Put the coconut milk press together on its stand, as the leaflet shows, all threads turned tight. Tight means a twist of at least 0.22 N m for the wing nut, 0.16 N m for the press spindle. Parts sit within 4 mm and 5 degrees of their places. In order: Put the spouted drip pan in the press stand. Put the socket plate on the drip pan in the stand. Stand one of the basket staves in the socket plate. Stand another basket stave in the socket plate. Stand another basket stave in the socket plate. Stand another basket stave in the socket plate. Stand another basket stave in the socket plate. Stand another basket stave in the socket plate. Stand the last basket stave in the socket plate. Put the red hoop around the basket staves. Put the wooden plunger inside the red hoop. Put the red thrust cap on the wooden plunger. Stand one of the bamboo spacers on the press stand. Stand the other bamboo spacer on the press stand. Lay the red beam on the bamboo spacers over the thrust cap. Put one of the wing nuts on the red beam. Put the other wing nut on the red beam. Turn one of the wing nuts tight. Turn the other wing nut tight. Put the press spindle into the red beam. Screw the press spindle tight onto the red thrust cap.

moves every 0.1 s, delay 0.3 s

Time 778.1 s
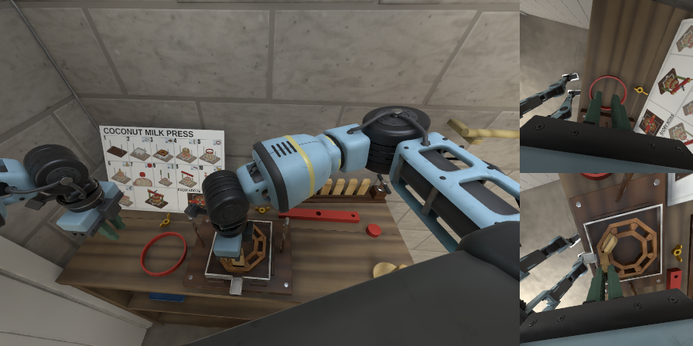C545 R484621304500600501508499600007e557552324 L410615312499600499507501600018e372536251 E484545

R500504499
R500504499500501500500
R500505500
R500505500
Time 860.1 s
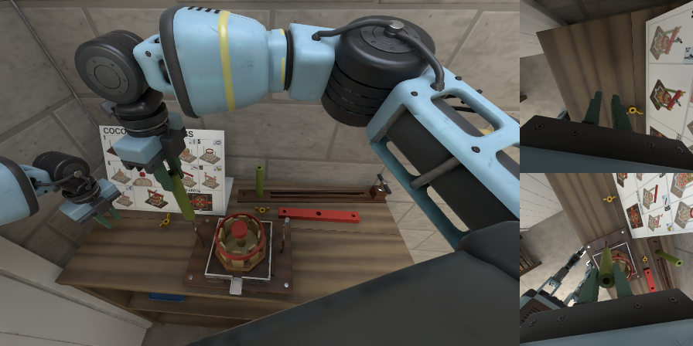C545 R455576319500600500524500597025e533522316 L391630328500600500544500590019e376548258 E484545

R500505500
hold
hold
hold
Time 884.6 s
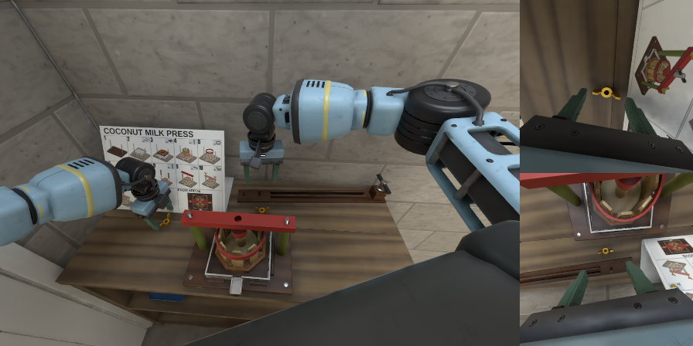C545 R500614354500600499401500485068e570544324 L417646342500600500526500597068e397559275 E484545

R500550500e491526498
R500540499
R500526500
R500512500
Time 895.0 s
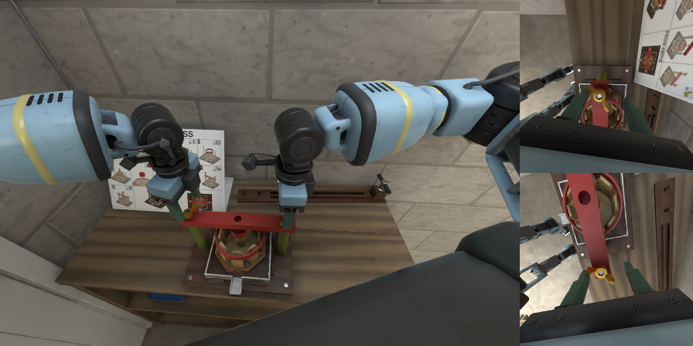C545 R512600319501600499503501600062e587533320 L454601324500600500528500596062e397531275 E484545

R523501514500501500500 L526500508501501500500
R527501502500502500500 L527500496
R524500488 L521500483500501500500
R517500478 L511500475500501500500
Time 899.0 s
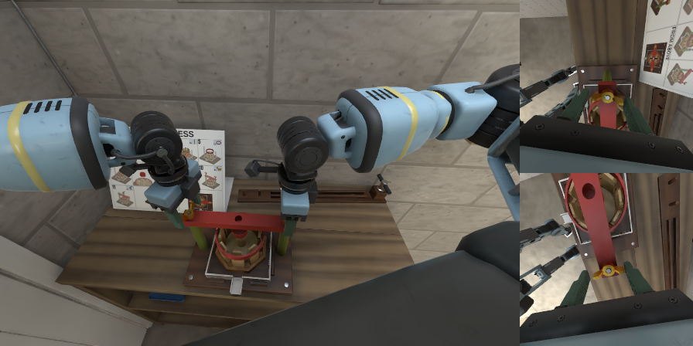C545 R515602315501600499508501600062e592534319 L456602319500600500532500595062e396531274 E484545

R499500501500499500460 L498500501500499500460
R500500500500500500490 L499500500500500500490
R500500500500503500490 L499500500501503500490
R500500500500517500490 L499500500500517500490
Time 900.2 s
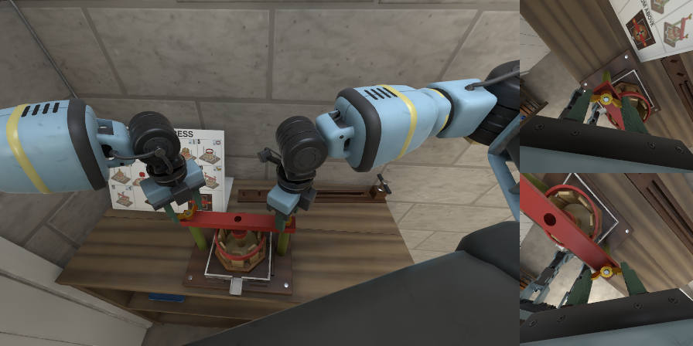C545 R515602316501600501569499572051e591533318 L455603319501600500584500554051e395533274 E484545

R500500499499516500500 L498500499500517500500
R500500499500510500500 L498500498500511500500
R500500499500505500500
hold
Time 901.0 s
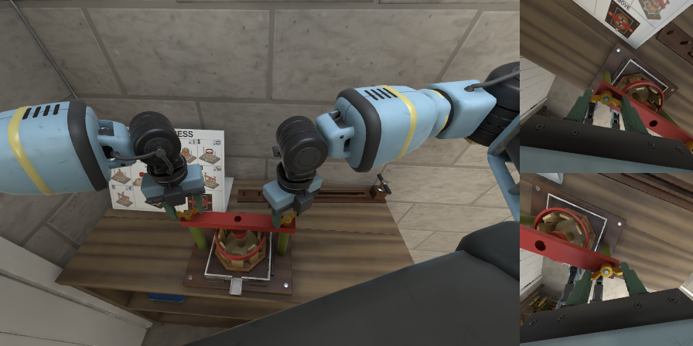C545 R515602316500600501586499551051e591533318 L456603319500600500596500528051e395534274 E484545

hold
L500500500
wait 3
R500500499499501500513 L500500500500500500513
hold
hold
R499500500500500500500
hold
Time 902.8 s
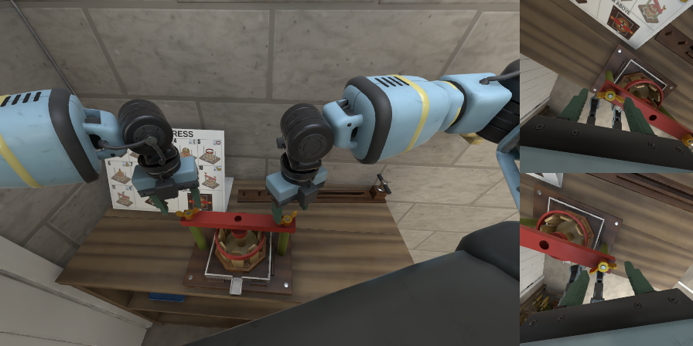C545 R519596318501600501588499548053e598531315 L450596320500600500596500528064e390531271 E484545

R553505532502508500500e539510472 L454506510
R553505532503508500500e533511473 L470512506500498500500
R553505532503509500500e528508474 L485510504
R554506532503509500500e522509477
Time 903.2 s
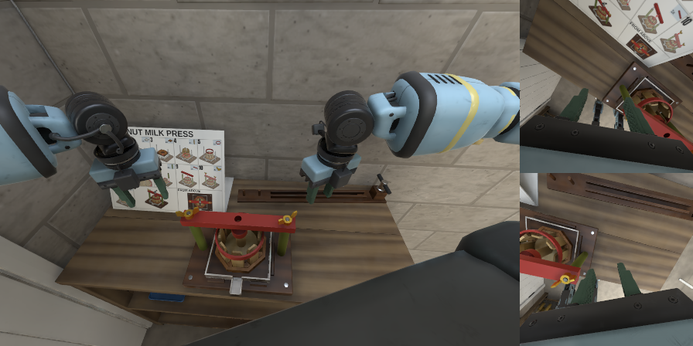C545 R541597331500600503593498537040e617535304 L427597325501600500594499535064e381534262 E484545

R553504532503508501500e520509478
R554506532502508501500e516507481
R554506531502508500500e511506486
R554503532503508500500e508503489
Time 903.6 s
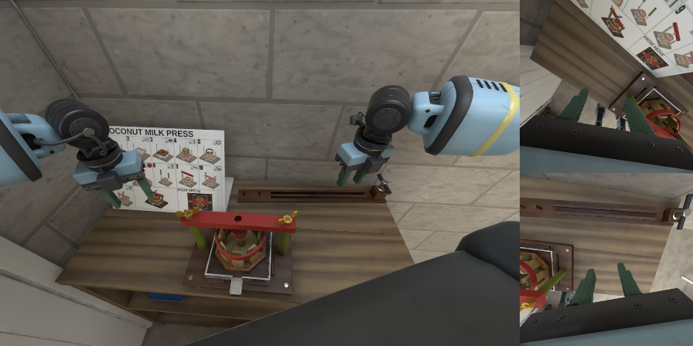C545 R565599345500600507597498525040e627539293 L421600326501600500593499536064e380535262 E484545

R554507532503508500500
R553507532503509500500 L500500500
R550517529502508500500
R544529527502507500500
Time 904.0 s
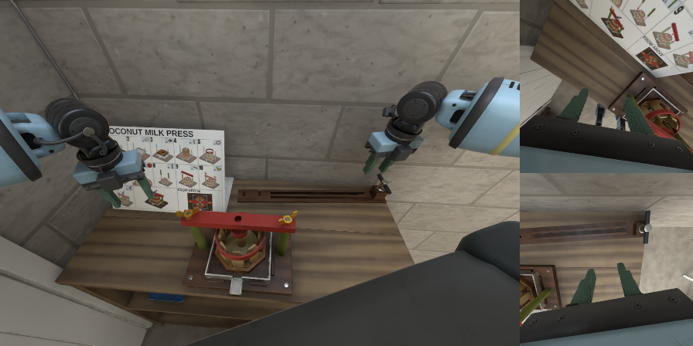C545 R588601359500600510599499513040e631541288 L421600326501600500593499536064e380535262 E484545

R533542520502505500500
R519549512502503500500
R508546505e493509509
R501536501
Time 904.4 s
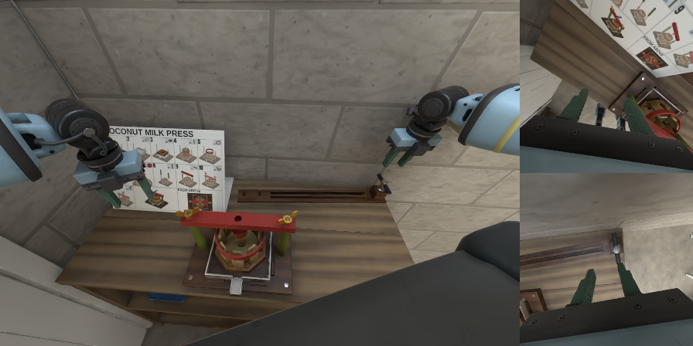C545 R609611371500599512600500501040e629545291 L421600326501600500593499536064e380535262 E484545

R498521500
hold
hold
R499500500
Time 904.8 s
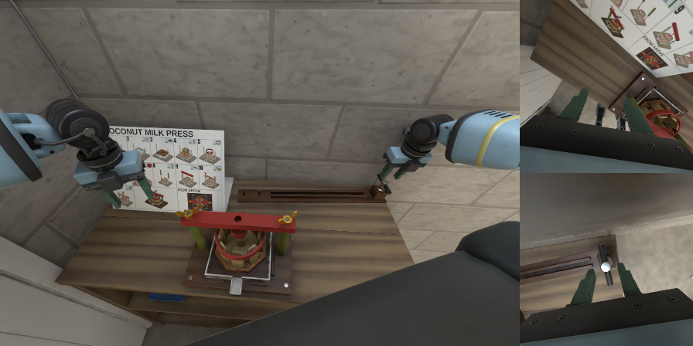C545 R613628373500599513600500500040e627548294 L421600326501600500593499536064e380535262 E484545

hold
hold
R499501501
hold
hold
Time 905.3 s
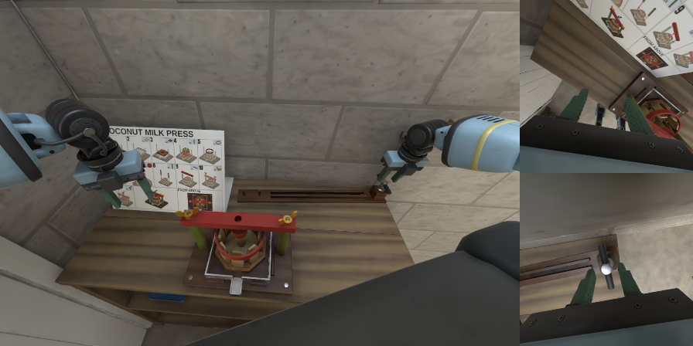C545 R612629373500599514600500500040e627548294 L421600326501600500593499536064e380535262 E484545

hold
R501506500
R501513500500501500500
R501517500
R501516500
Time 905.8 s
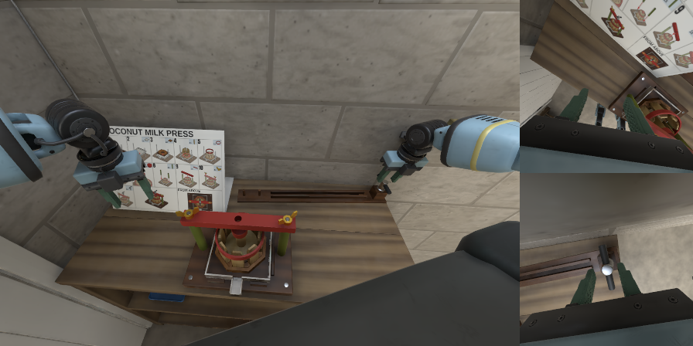C545 R612631373500599514600500500040e626549295 L421600326501600500593499536064e380535262 E484545

R500509501
R500503500
R500500500
R500500500500500500460
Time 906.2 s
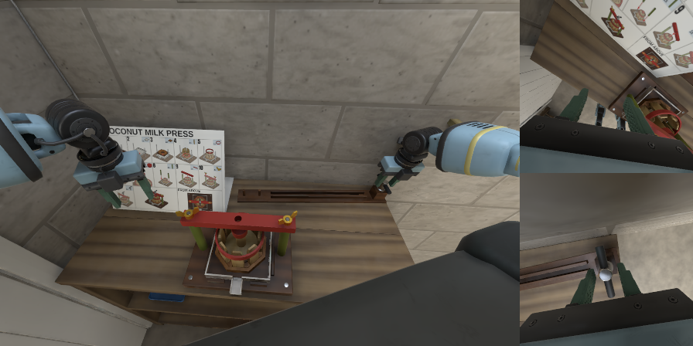C545 R612637373500599514600500499040e625551296 L421600326501600500593499536064e380535262 E484545

hold
hold
hold
hold
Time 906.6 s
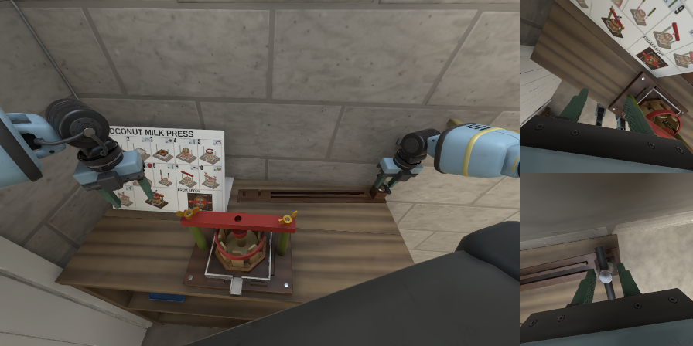C545 R612637374500599514600500499024e625551296 L421600326501600500593499536064e380535262 E484545

hold
hold
hold
R501499500
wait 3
R500492500
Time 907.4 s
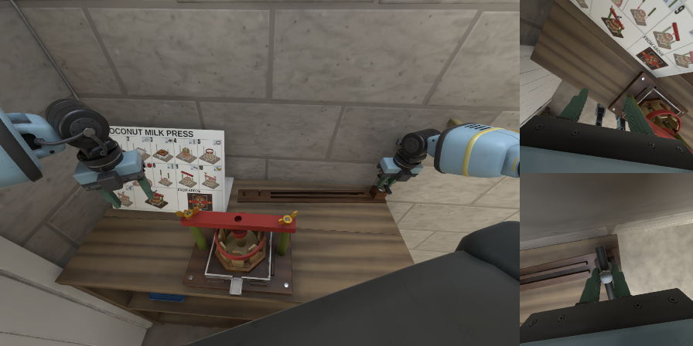C545 R613637373500599514600500499021e625551296 L421600326501600500593499536064e380535262 E484545

R500485500
R500481500
R500481499
R499481500
R498479500
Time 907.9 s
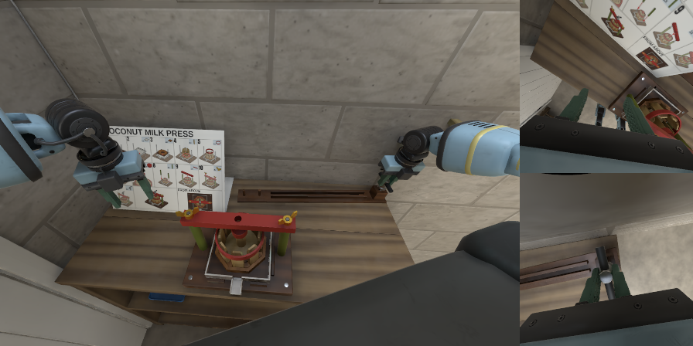C545 R613633374500599514600500499021e626549295 L421600326501600500593499536064e380535262 E484545

R495469498500498500500e505489494
R490460496500494500500e506487492
R476456490500487500500e507487490
R461460484500480500500
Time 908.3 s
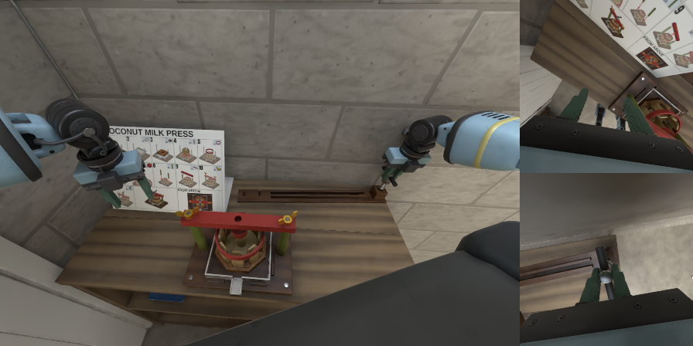C545 R612624373500599514600500499021e628546292 L421600326501600500593499536064e380535261 E484545

R450470479500474500500
R444480476499469500500
R442487475499467500500
R440489475500467501500
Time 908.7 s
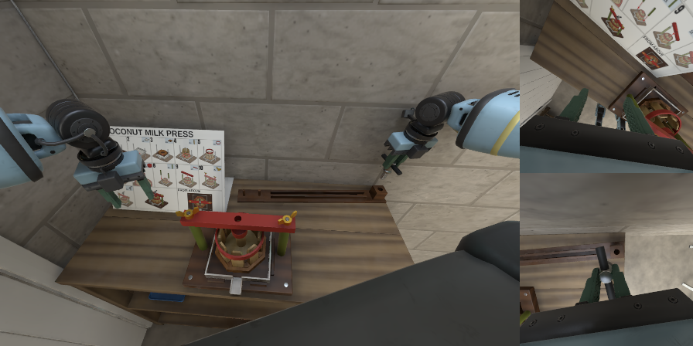C545 R597605367497599514596499528021e631542289 L421600326501600500593499536064e380535262 E484545

R440489474500468501500e490493513
R441489474499468500500e486490517
R440489474499467500500e483492520
R441489475500468501500e479492522
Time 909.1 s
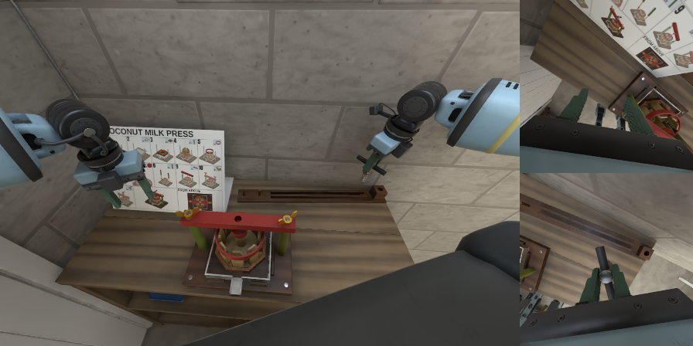C545 R575600357491599511576499565021e628540292 L421600326501600500593499536064e380535262 E484545

R443490474500468500500e475491524
R443489474500468500500e471489525
R443489475499468500500e467489526
R443489475499468501500e462490526
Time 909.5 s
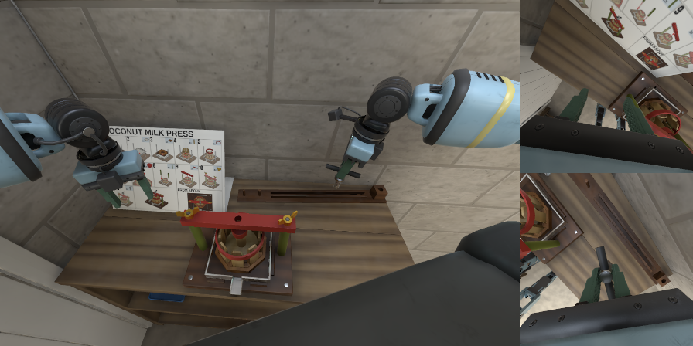C545 R549595346488599505535499594021e619536302 L421600326501600500593499536064e380535261 E484545

R442490475500468501500e458490525
R443489475500468500500e453490524
R444489475500468500500e451491521
R444489475500468500500e447493518
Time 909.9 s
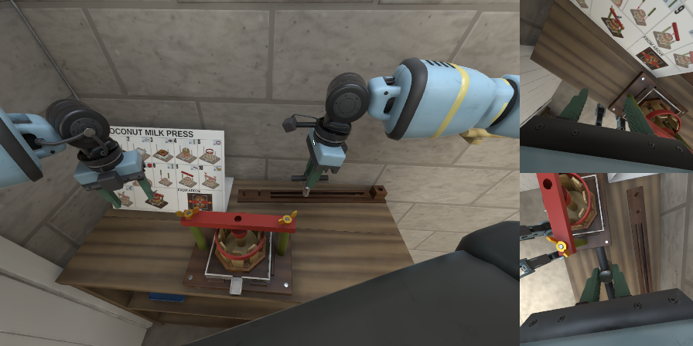C545 R524591334487599498487500599021e602532313 L421600326501600500593499536064e380535262 E484545

R445489476500470501500e446494514
R449493478500472501500e449496510
R465502485500480500500
R481510492501489500500
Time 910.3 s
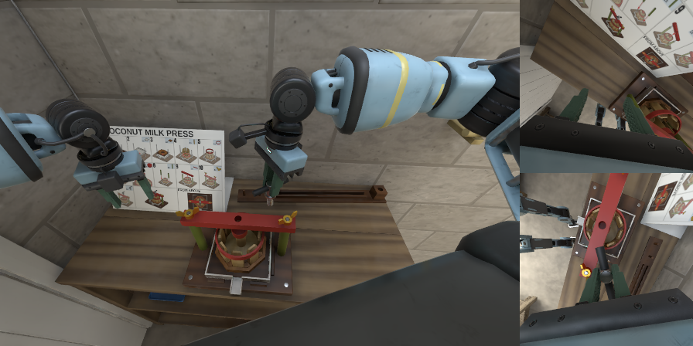C545 R499586323490599492442500581021e579529321 L421600326501600500593499536064e380535262 E484545

R493510497500495501500
hold
hold
hold
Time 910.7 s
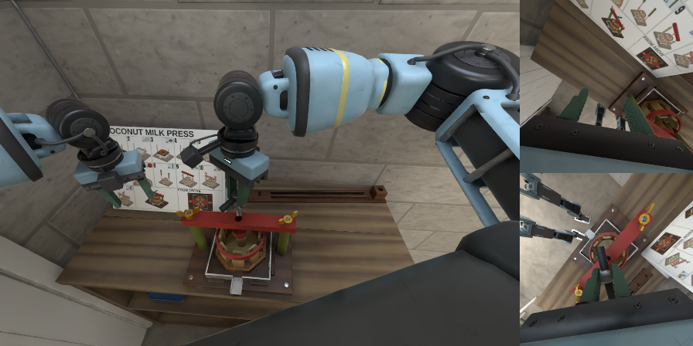C545 R485588317492599490423500563021e568530323 L421600326501600500593499536064e380535262 E484545

hold
R501501499
R501503499500501499500
R501504499
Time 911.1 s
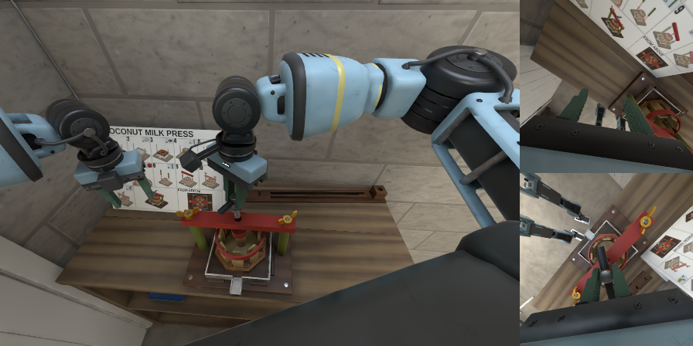C545 R485588317491599489422500563021e568530323 L421600326501600500593499536064e380535262 E484545

R500505500
R500505500
R500504500
R500504500
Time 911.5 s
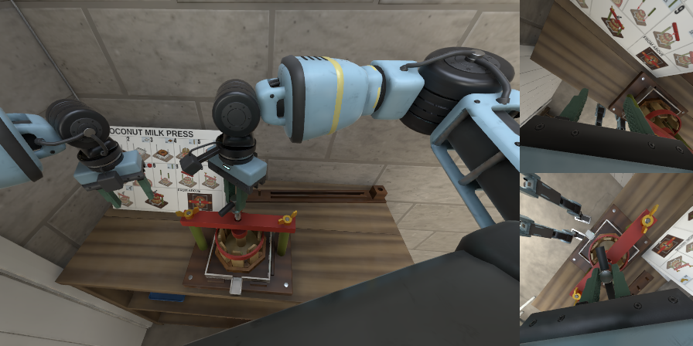C545 R485591317492599489423501563021e567531323 L421600326501600500593499536064e380535262 E484545

R500504500
hold
hold
R501500499500515500500
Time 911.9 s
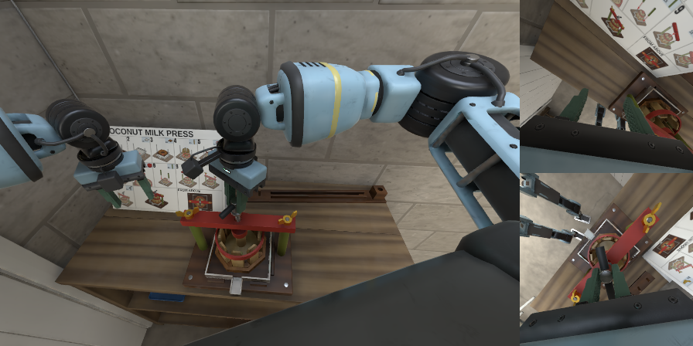C545 R485592317492599490423500563021e567532323 L421600326501600500593499536064e380535262 E484545

R501500499500530500500
R501500499500541500500e505490498
R501501499500548500500
R501501498500550499500
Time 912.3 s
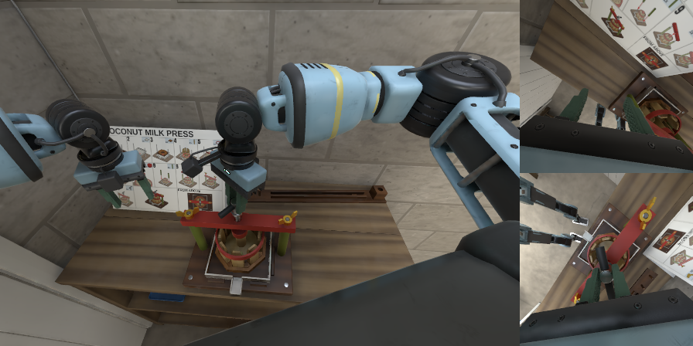C545 R485592317490599492438500579021e569532323 L421600326501600500593499536064e380535262 E484545

R502501498500550499500e499488497
R502501497499551499500
R502501497499551499500e494486497
R502501497499550499500
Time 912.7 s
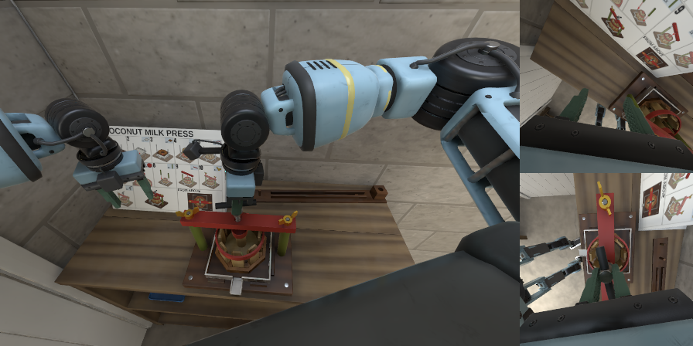C545 R485593317487599501506500600021e569527322 L421600326501600500593499536064e380535261 E484545

R502501496499550499500
R502501496499547500500e490491498
R502501496499540500500e489490497
R502501496499524500500
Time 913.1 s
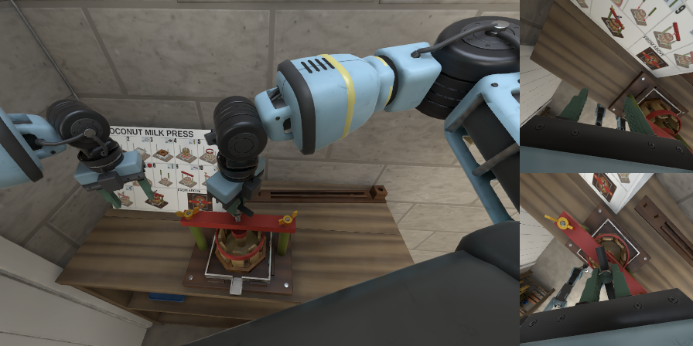C545 R485593317491599511574500568021e566522321 L421600326501600500593499536064e380535261 E484545

R501500495499508500500
hold
hold
L500499499
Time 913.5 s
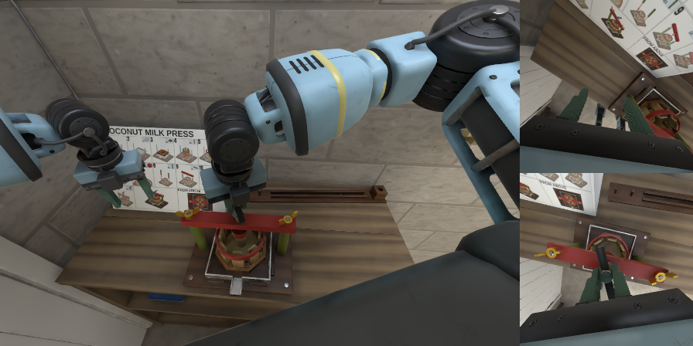C545 R485593317495599513594500535021e563519320 L421600326501600500593499536064e380535261 E484545

hold
R500499499500500500500
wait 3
R500499500
hold
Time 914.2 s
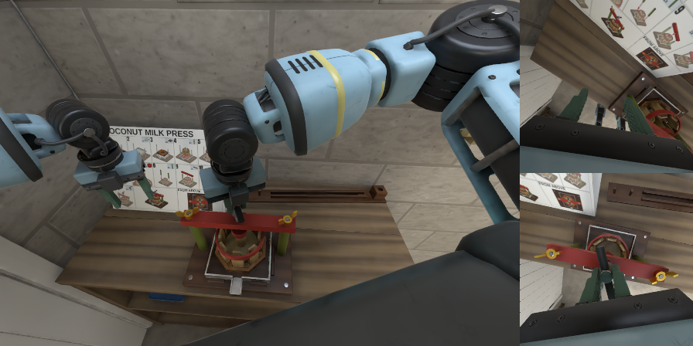C545 R485593317495599513594500535021e562519320 L421600326501600500593499536064e380535262 E484545

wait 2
R500499500500500500540
R500500500500500500540
R500501500500500500540
R500501500500500500540
R500500500500500500540
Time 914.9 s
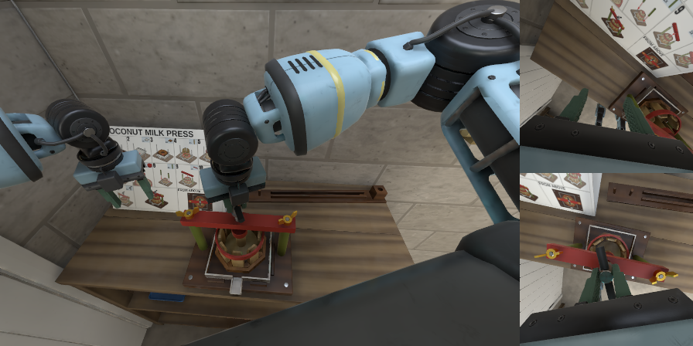C545 R485593317495599513594500535037e562519320 L421600326501600500593499536064e380535262 E484545

R500500500500500500528
hold
hold
hold
